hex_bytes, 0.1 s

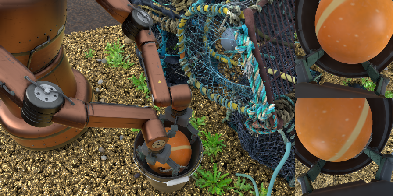R -37 1007 542, -1 99 11, 86 6 -50, 137. L 48 1001 687, -5 100 4, -86 -6 51, 136. Camera 1243, -6 74 67, 100 8 0

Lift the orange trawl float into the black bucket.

7FB8037F68008008000787FA8047F5800800800078
